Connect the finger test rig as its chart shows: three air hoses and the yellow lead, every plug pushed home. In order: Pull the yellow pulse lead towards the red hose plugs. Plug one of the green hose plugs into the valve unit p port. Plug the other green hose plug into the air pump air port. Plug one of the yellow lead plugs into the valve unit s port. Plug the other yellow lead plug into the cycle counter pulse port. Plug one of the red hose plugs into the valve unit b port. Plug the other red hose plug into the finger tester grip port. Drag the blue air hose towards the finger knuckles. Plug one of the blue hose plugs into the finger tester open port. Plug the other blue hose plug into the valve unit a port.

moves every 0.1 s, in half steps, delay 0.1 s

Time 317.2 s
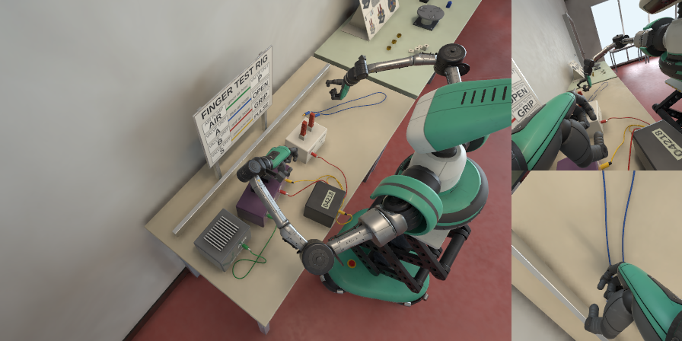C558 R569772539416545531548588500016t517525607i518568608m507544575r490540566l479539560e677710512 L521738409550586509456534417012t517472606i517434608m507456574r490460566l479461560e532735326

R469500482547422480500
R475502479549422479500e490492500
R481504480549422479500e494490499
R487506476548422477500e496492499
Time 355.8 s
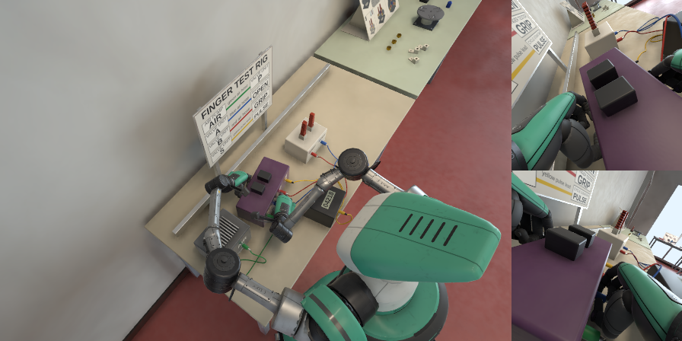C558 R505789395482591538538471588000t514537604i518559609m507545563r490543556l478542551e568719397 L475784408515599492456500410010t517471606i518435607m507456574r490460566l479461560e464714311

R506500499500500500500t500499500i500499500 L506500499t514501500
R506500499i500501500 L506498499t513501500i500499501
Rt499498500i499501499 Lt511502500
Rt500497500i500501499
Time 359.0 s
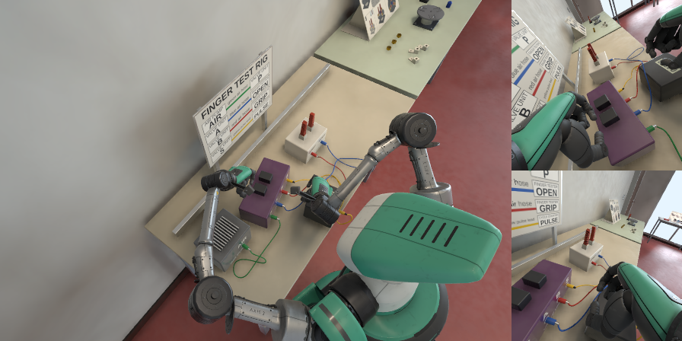C558 R531747389469591528545488589009t518530606i518564608m507543574r490540566l479539560e597672395 L481743387515599493457500410011t518472607i518435608m507456574r490460566l479461560e461693285

L509460459
L505480478
hold
hold
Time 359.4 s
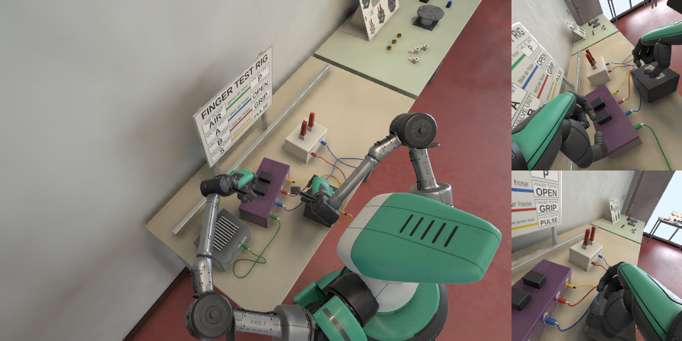C558 R531747389469591528545488589009t518530606i518564608m507543574r490540566l479539560e598672395 L482737381515599492457500410011t518472607i518435608m507456574r490460566l479461560e462692280

hold
L500498500500502500500
hold
hold
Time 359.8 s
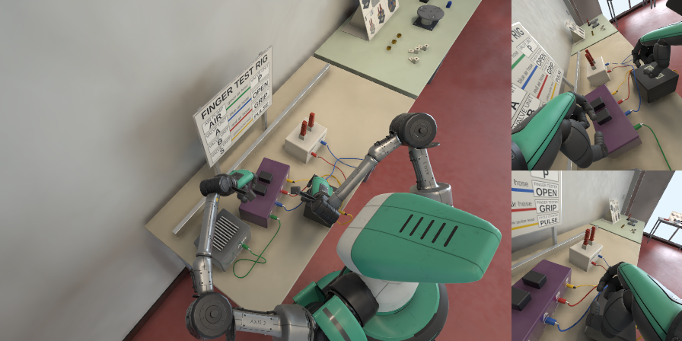C558 R531747389469591528545488589009t518530606i518564608m507543574r490540566l479539560e598672395 L482737381515598492456500410011t518472607i518435608m507456574r490460566l479461560e462692280

L500500500502504502500
L500500500505508503500
L500500498507512505500
L500498498511516506500
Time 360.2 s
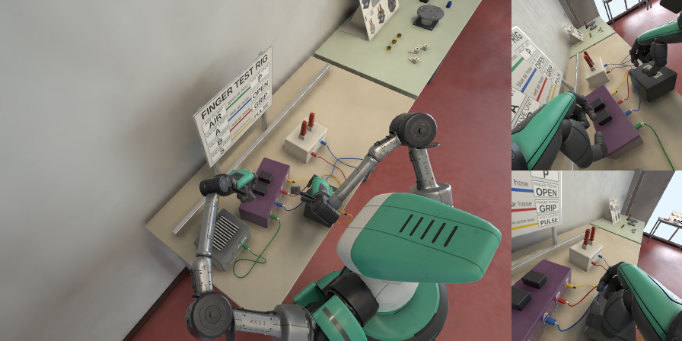C558 R531747389469591528545488589009t518530606i518564608m507543574r490540566l479539560e598672395 L482737381513599494451501413011t518472607i518435608m507456574r490460566l479461560e461693280

L498498498514520509500
L498498498517524511500e491522498
L496498499519528512500
L494498499523532513500
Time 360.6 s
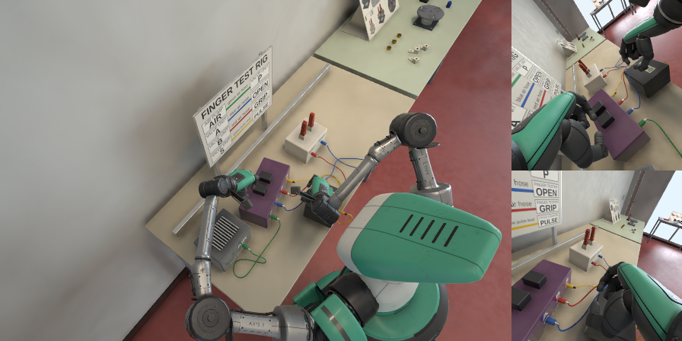C558 R531747389469591528545488589009t518530606i518564608m507543574r490540566l479539560e598672395 L481737381506600504437507423011t518472607i518435608m507456574r490460566l479461560e460697279

L491496498526534517500e491528488
L487494499529536520500e491530488
L483492498531538522500e491534486
L479490496534540525500e492534481
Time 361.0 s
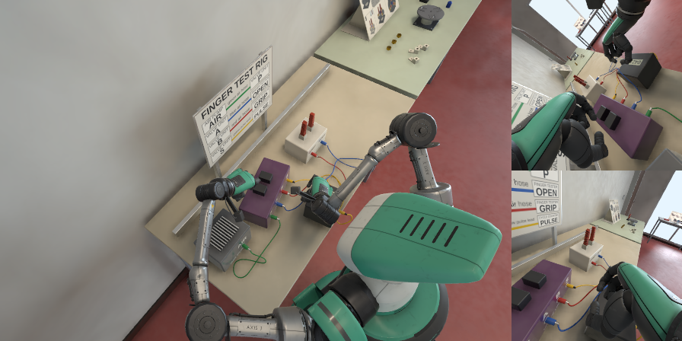C558 R531747389469591528545488589009t518530606i518564608m507543574r490540566l479539560e597672395 L478736382497597525418512444011t518472607i518435608m507456574r490460566l479461560e458702276

L474488495539540528500e491532479
Re500500500 L472488494540540532500e495534477
L468484493542540534500e496536474
L461482492543540538500e498534472
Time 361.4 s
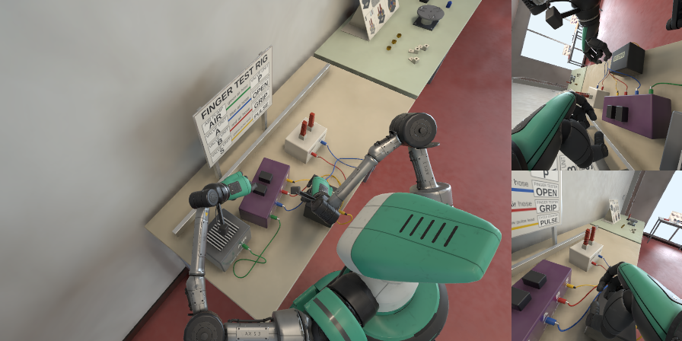C558 R531747389469591528545488589009t518530606i518564608m507543574r490540566l479539560e598672395 L472733382489584553404504473011t518472607i518435608m507456574r490460566l479461560e457710272

L459480489544538544500e499534469
L456478485545538547500e501528469
L453476480544538552500e503528467
L450472476545536556500e505522466
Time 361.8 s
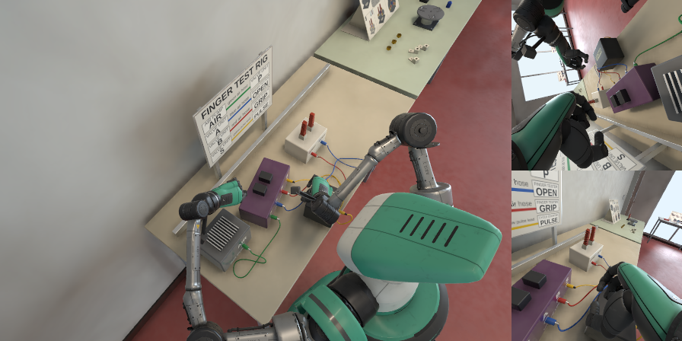C558 R531747389469591528545488589009t518530606i518564608m507543574r490540566l479539560e597672395 L463727380485557581403477498011t518472607i518435608m507456574r490460566l479461560e457716265

L449472472543534558500e506524464
L450466468540534563500e508518463
L453468463537534568500e510516461
L457464460536534570500e512510461
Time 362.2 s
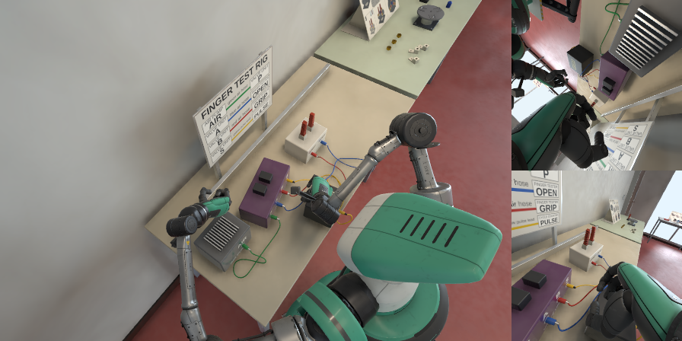C558 R531747389469591528545488589009t518530606i518564608m507543574r490540566l479539560e597672395 L454721376489528595419442508011t518472607i518435608m507456574r490460566l479461560e458719259

L460466456532534571500e514508460
L463464453528532574500e516502460
L469466452525532576500e516498462
L475464452519532578500e517494464
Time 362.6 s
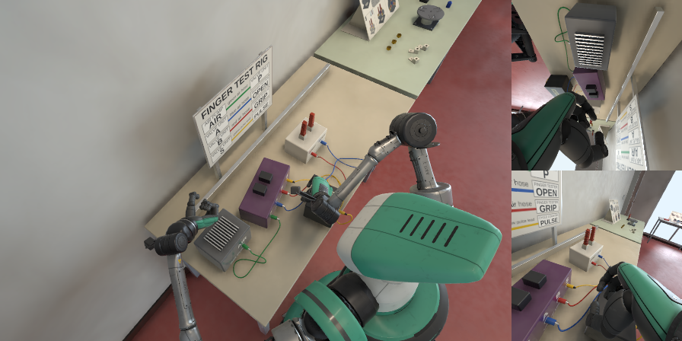C558 R531747389469591528545488589009t518530606i518564608m507543574r490540566l479539560e597672395 L445712365508502600466406505011t518472607i518435608m507456574r490460566l479461560e462721248

L482466455515534579500e517490466
L488468455511534577500e517486468
L492470455508534576500e516484470
L497470458505534577500e516482472
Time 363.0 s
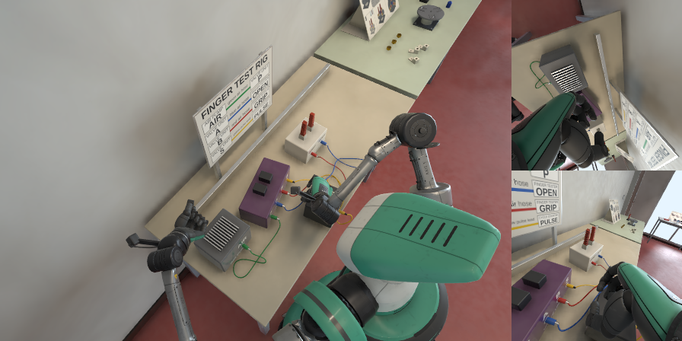C558 R531747389469591528545488589009t518530606i518564608m507543574r490540566l479539560e598673395 L443705356532504595521402497011t518472607i518435608m507456574r490460566l479461560e465718241

L502474461500534576500e515482476
L504476464497534570500e514480479
L505480468494534567500e508490490
L508482472492534565500e503496495
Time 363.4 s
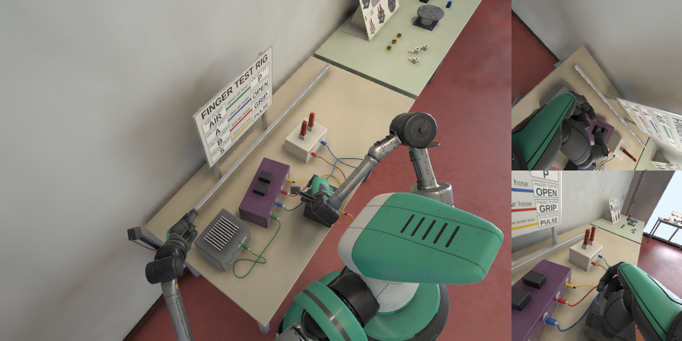C558 R531747389469591529545488588009t518530606i518564608m507543574r490540566l479539560e597671395 L444701347547525584564424487011t518472607i518435608m507456574r490460566l479461560e468715237

L509486476491532561500e500502502
L510484479490532556500e497502505
L510486481489530552500e494504510
L511488483488528548500e491508514
